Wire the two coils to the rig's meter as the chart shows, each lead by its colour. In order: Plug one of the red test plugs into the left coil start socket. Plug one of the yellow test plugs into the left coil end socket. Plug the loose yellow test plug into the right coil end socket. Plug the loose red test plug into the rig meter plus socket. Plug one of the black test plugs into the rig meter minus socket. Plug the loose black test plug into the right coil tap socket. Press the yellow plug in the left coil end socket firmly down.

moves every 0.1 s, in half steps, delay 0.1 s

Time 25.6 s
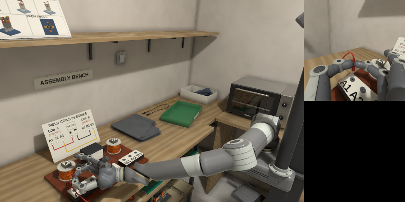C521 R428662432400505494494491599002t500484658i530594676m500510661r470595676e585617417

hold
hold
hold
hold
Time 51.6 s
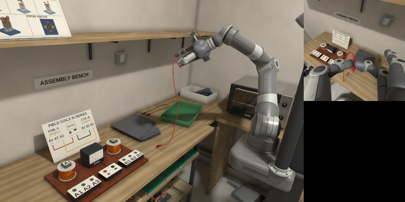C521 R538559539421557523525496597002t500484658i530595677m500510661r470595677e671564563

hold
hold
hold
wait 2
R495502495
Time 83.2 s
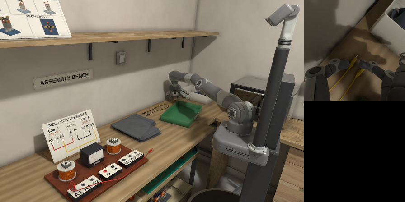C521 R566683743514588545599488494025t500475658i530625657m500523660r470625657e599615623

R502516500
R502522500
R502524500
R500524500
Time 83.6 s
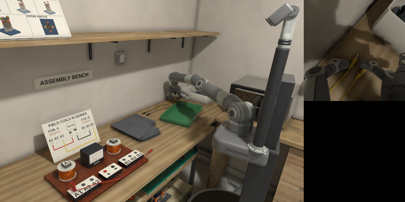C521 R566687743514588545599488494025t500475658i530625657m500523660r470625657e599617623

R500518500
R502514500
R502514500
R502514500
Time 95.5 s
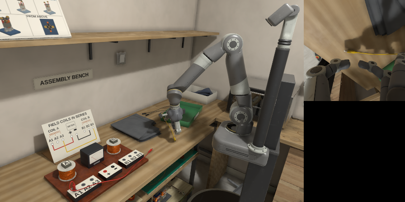C521 R546672560516598515490486599020t500477658i530622659m500521660r470625657e603533542

R499490506498562486500
R499494506496560487500
R499498508494560487500
R499502508494560489500
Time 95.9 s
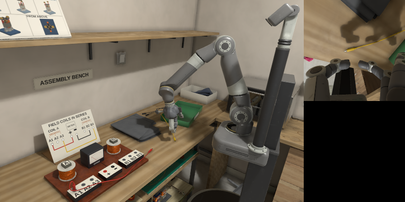C521 R546670561530595501536488592020t500477658i530622659m500520660r470625657e595536546

R501504508495560493500e482512529
R503508506495560495500
R503512506493556497500
R501512504496546499500
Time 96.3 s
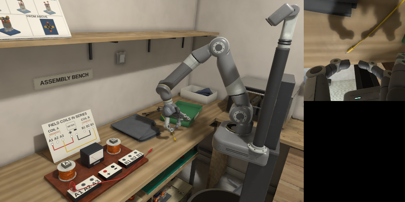C521 R547672562531593482573488567020t500477658i530622659m500520660r470625657e592538552

R501510504498534502500
R502508502498524502500
R502506502500514500500
R500504500500506500500
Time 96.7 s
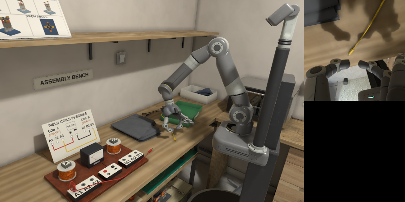C521 R547674563526593476585489551020t500477658i530622659m500520660r470625657e592538553

hold
R500500500
hold
hold
R500504500500504500500
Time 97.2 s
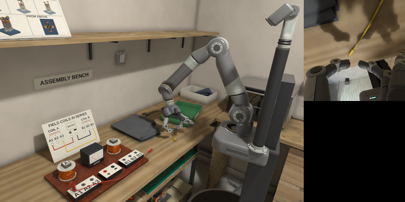C521 R547674563526593475586490551020t500477658i530622659m500520660r470625657e592538553

R502512500500510500500
R502522500500518502500
R504530499500526502500
R504536499500528500500
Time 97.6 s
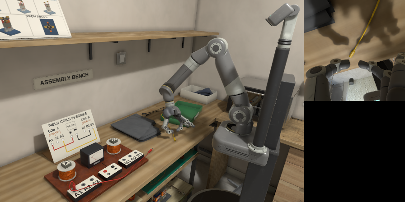C521 R547679562522594472592490539020t500477658i530622659m500520660r470625657e591539555

R504538499500526500500
R502536500500518502500
R502532500500510502500
R500526500
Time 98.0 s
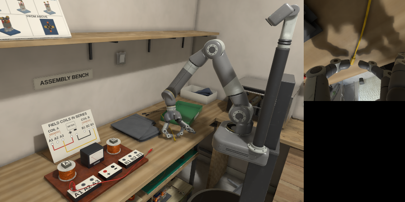C521 R547687562517594469596490525020t500477658i530622659m500520660r470625657e588542558

R500520500
R500512500
R502510502
R502510502t500499502
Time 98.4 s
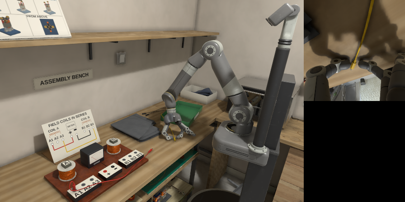C521 R547689562516594469596491525019t500478656i530622659m500520660r470625657e586543558

Rt500499503
hold
Rt500498504
Rt500500504i500503497m500497500
Rt500503503m500495500
Rt500503502m500495500
Rm500495500
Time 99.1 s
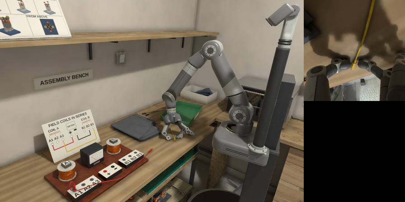C521 R547689562516594469597492525014t500480656i530621660m500517660r470625657e586543558

Rt500502502m500495500
Rm500495500
Rt500502502m500499500
Rt500499501m500498499
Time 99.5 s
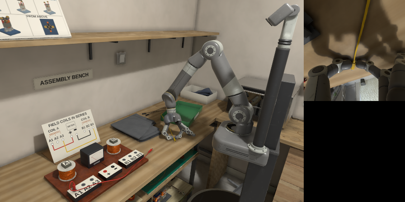C521 R547689562516594469597492525007t500482656i530621660m500512660r470625657e586543558

Rt500504498i500501499m500489493r500497503
Rt500510495i500497502m500480487r500493506
Rt500512494i500494505m500479486r500492506
R504504501i500492506r500492506
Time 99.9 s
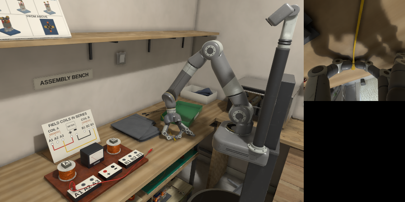C521 R547689562516594470597491525005t500482656i530619662m500511659r470620661e586543558

R502498500t500513494i500492506m500478486r500492506
R502486500t500514493i500492506r500492505
R500472500i500492506m500477486r500492505
R500466500i500494504m500478486r500492505
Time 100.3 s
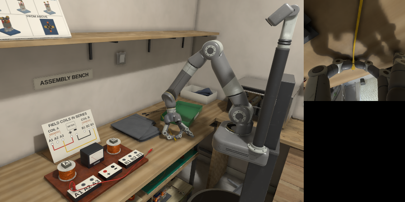C521 R547687562517594470596490525004t500483657i530612668m500511660r470610668e588542557

R500466500t500510495m500483490r500492505
R500474500t500507497i500497502m500488493r500492505
R500482500t500506497i500497502m500489494r500492504
R500490500i500498501
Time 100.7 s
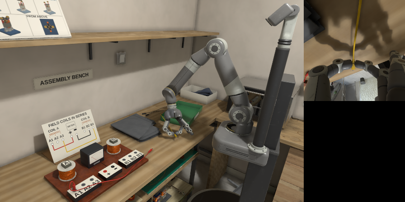C521 R547680562517594469596491525004t500483657i530607671m500510661r470600674e592539555

Ri500501499
Ri500501499r500497501
Ri500498501
hold
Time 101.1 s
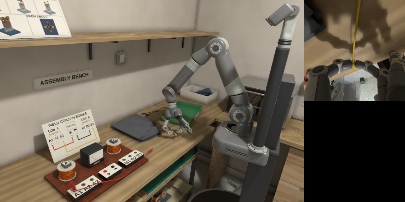C521 R547680562517594469596491525004t500483657i530605672m500510661r470595676e592539555

R498494498
R495488497i500497501
R493474493500498500500
R490460487502494500500i500497501m500490494
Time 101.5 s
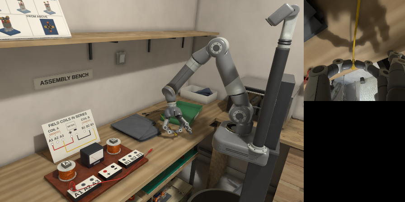C521 R546676561517594469596491525004t500483657i530601674m500510661r470594676e593538553

R484442478504486501500i500496502
R481426469507480503500i500495502
R479414461509474505500t500508495m500488492
R480406455509468505500t500510495i500497501m500485491
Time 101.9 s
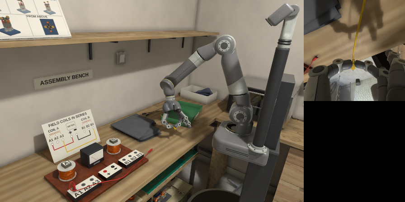C521 R542661555519596477592491539004t500483657i530596676m500510661r470594676e602533545

R479402449511464506500t500511493m500483489
R481400444511462506500t500512492m500481487
R484402440509460507500t500514491m500478485
R485404436510460509500
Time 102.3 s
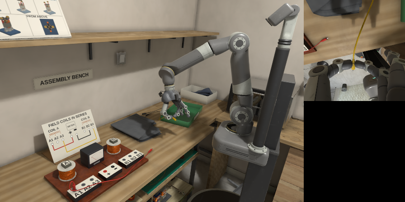C521 R538639543518598491578492563004t500483657i530595676m500510661r470594676e615529536

R487404431510460509500
R488406427508460511500
R488412425506460511500
R490414425506462511500
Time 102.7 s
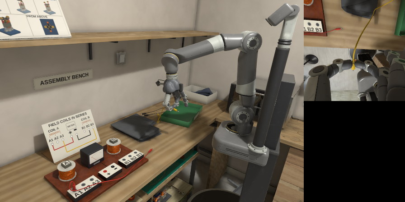C521 R535618527510599502556493583004t500483657i530595676m500510661r470594676e625528531

R489418421506462511500
R490420416506460511500
R490424413504460512500
R487428411502462514500
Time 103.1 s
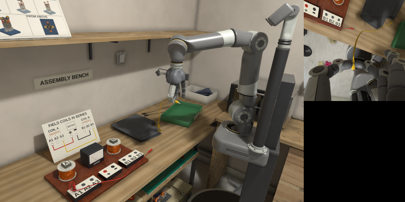C521 R533599509499600508529492595004t500483657i530595676m500510661r470594676e629527529

R485436407500462514500
R482444404500462514500
R476454401499462518500
R472464401498464523500
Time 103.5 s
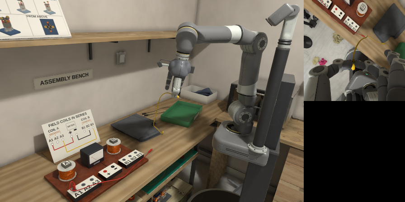C521 R528587487485599507501493600004t500483657i530595676m500510661r470594676e626528528

R464476405496466527500
R452490406493468534500
R437508415490468538500
R429520426486470539500
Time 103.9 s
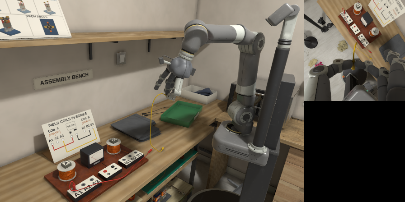C521 R517584466462592497477493597004t500483657i530595676m500510661r470594676e624528526

R424534442484472539500
R420542456484474539500
R420548469484474537500
R420552479481476533500
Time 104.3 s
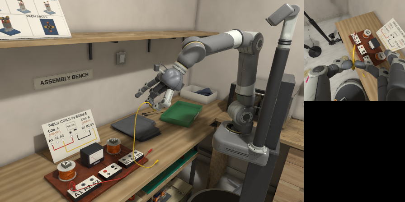C521 R500592455441578478458494591004t500483657i530595676m500510661r470594676e621528526

R423552486481478532500
R434546495482480527500
R447540499483484521500
R449538500485486519500
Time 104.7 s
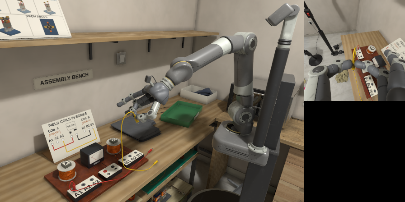C521 R485601451433562459445495583004t500483657i530595676m500510661r470594676e613529528

R445544501487488520500
R438552504485492523500
R434556503482494523500
R431558501481504521500
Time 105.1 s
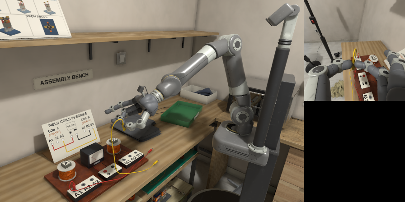C521 R472611450428546448439494579004t500483657i530595676m500510661r470594676e594536537

R431562499485516519500e407548503
R444558495488526514500e429542475
R456550503493536509500e451530451
R464544502497540507500e461526435
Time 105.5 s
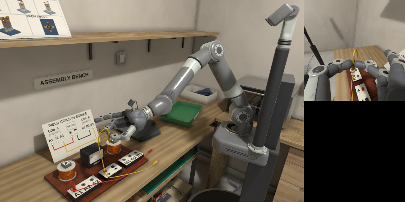C521 R459623449415533458454496589004t500483657i530595676m500510661r470594676e578544533

R464548500497544507500e461532423
R462554502499548504500
R464562502500544502500
R464570502500536502500e452562427
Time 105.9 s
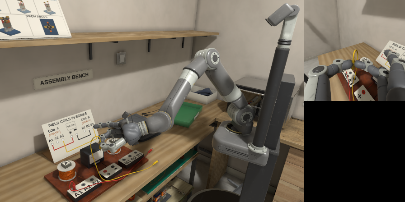C521 R450634448406530486484496599004t500483657i530595676m500510661r470594676e568553517

R464578504500528502500
R468580503500518502500
R475574508500510502500
R483566507i500499500m500480488
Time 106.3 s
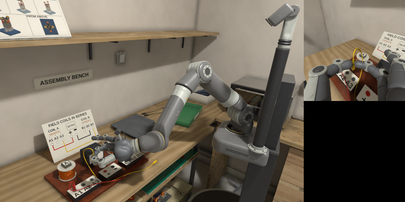C521 R443650448404529499498496600004t500483657i530595676m500510661r470594676e559567507

R490552504t500513491m500481488
R494540501t500510494i500497501m500486492r500498501
R498524502t500507496m500490495r500497501
R500514502i500499501r500499500
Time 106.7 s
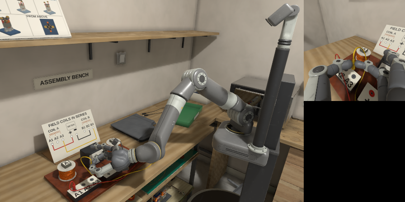C521 R442660449404529500498496600004t500483657i530592677m500511661r470593677e555573505

Ri500501500
R500502500
hold
hold
R498508502t500507495i500501499r500502500
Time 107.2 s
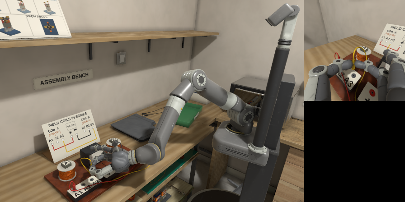C521 R442660449404529500498496600004t500483657i530593677m500511661r470593677e554574505

R499516504
R497528505
R497532505498500498500
R497532505
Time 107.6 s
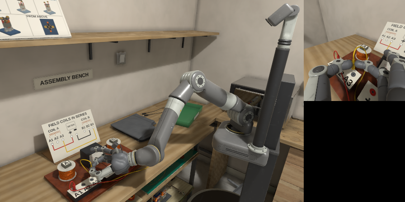C521 R441665450404529500499496600004t500483657i530594676m500511661r470595677e552577505

R498526502500500500500
R500518500
R502514500
R500508502
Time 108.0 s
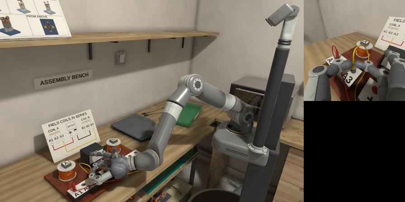C521 R441670450404529500499497600004t500483657i530594676m500511661r470595677e551580504

R500504500
R500504500t500508495i500501500m500489494
Rt500509494m500487492
Rt500510493m500484490
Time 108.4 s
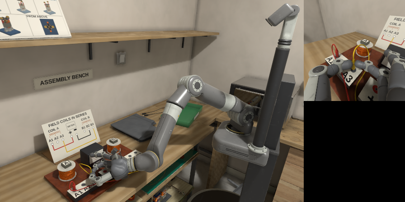C521 R441671450404529500499497600004t500483657i530595676m500511661r470595677e551581504

Rt500512492m500482489
Rt500514491m500479486
R502504502m500478485
R502508502t500516490m500476485
R500512500
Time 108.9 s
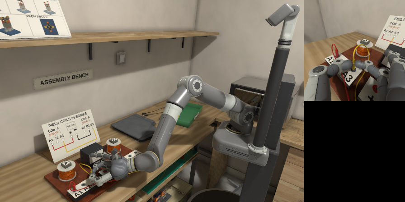C521 R441672450404529499499497600004t500484657i530595676m500511661r470595677e551581504

R500516500
R502518502
R500518502
hold
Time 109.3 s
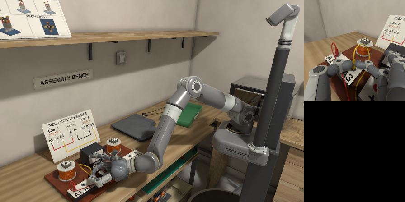C521 R441673450404528499499497600004t500484657i530595676m500511662r470595677e550582503

hold
R502502500
R502496500
hold
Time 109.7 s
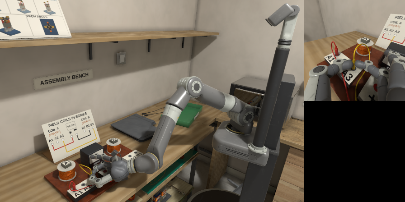C521 R441673450404529500498497600004t500484657i530595676m500511662r470595677e550582504

hold
Rt500512492i500498501m500480487r500499500
Rt500511493m500482489
Ri500499500
hold
Rt500506497m500490495
R500496500t500500499m500499500
Rt500498500m500501500
R500494500t500497500m500503500
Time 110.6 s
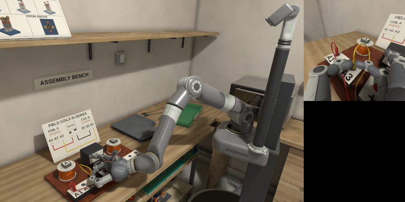C521 R441673450404529499498497600005t500484657i530593676m500511662r470594677e550582504

R502492500t500496500m500504500
R506492501t500492500i500509496m500510499r500509496
R514484502501496496500i500519490m500510498r500517491
R523472504501492492500t500496500i500518490m500507498r500520488
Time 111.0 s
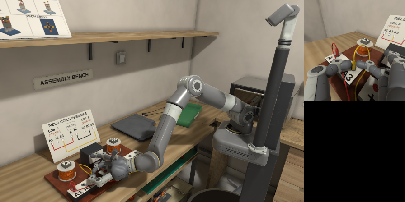C521 R442671450404530499498497600017t500478657i530598674m500518662r470599675e552579505

R532460509502486488500i500519488r500516489
R543450513503478481500i500514490r500514489
R552442518506470475500t500500501i500509492m500499500r500510492
R558440523510464472500t500500501i500504496m500499500r500507495e565408576
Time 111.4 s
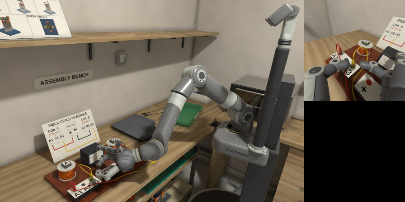C521 R450662452409540487484496599024t500475657i530622660m500523660r470619661e561561515

R561446525509462470500i500504496e568418570
R555456529512466472500i500505496r500501499e572428545
R554462530514468473500e576438516
R549470528512472476500i500504496r500501499e575450486
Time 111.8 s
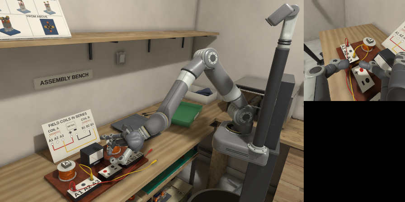C521 R463651457425559470458493590024t500475658i530622659m500522660r470623658e576546525

R538476524509480480500r500504496
R530482519510488484500i500501499
R527486518510490484500e547482450
R530486519510490484500r500502498
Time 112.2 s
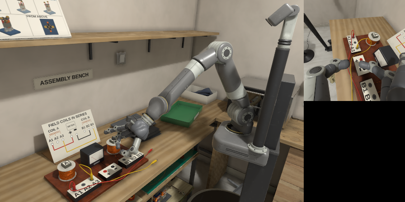C521 R472647461439571465445493583023t500475658i530625656m500522660r470622659e589539517

R529488526510492484500
R535492527513496482500r500503497
R542492532518500477500
R547492537522502472500
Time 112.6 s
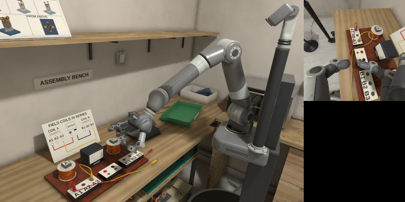C521 R480645467450581469440494580023t500475658i530625657m500522660r470621660e596537512

R550498545525510466500r500503497
R555508552530520459500
R557518551533526454500
R553526552531528454500r500503497
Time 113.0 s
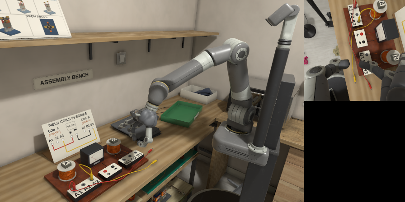C521 R492645478473596489447494585023t500475658i530625657m500522660r470620661e597538505

R549540549529528453500
R544552544526526451500r500503497
R537562539521524456500r500503497
R532568533518520461500r500503497
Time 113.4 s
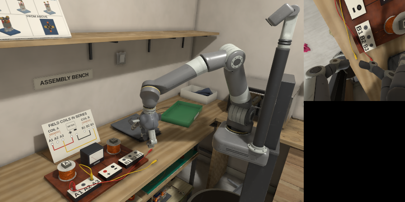C521 R503654489507599512464492593023t500475658i530625657m500522660r470618662e586547496

R527568526513516469500r500503497
R519564519509512478500r500503497
R512552514504506487500r500504496
R508540509501502494500
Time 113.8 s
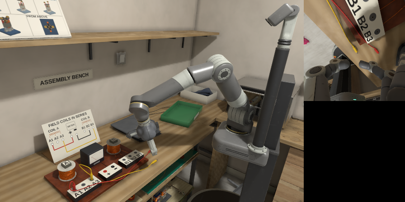C521 R509669495529594518473490596023t500475658i530625657m500522660r470616665e575557492

R505526505r500506495
R502514502
R502506502
Rr500505496
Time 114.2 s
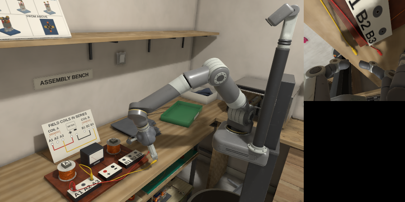C521 R510674496531593518473491596023t500475658i530625657m500522660r470618663e574559491

R500500500r500505496
Rr500505496
Rr500504496
R500508500
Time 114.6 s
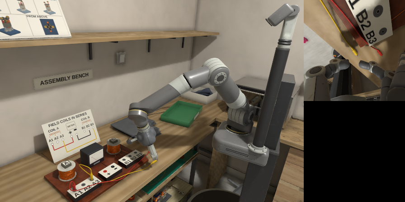C521 R510674496530594518473491596023t500475658i530625657m500522660r470622659e574559491

R502520502
R503536504
R503548506
R503548504
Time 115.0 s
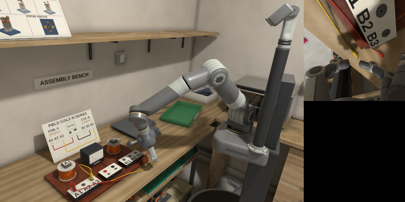C521 R510680496531594518473491596023t500475658i530625657m500522660r470624657e571562490

R503542504e491520483
R502532502e493516485
R502524500e495512493
R498514500e496508499
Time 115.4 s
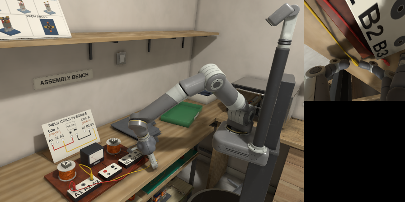C521 R511688496531593518473491596023t500475658i530625657m500522660r470624657e569565488

R498512502502498502500e496506499
hold
R499510504502500500500
Rt500498503
